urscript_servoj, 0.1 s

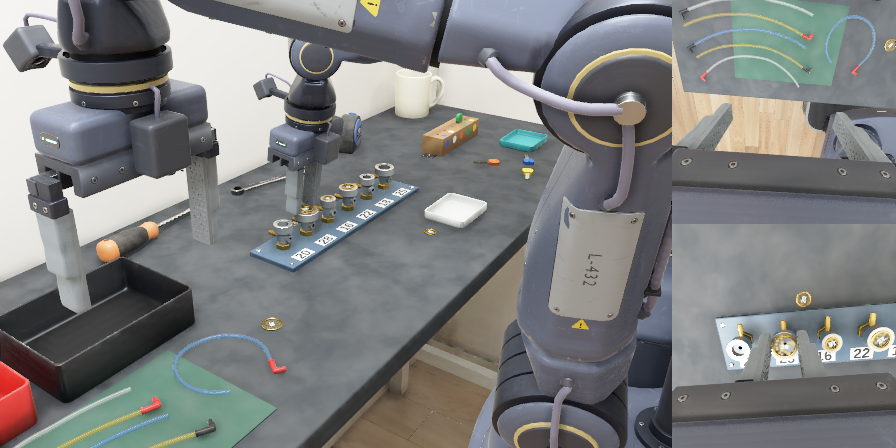R joints -32 40 2 75 -23 72 41, 506 14 59, 12 0 -99, 0 -100 0, 27. L joints 17 -4 -2 76 -19 101 -24, 315 436 220, 0 0 -100, 0 -100 0, 110. Torso joints 374. Camera -53 708 465, 52 -73 -45, -81 -58 0
servoj([-0.5645, 0.6969, 0.0313, 1.3028, -0.3967, 1.2615, 0.7129]) # right
rq_move(192) # right
servoj([0.3001, -0.0785, -0.0363, 1.3245, -0.3384, 1.7650, -0.4251]) # left
rq_move(0) # left
set_torso([0.374])

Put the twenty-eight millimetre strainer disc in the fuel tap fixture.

servoj([-0.5643, 0.6967, 0.0313, 1.3033, -0.3966, 1.2605, 0.7132]) # right
rq_move(198) # right
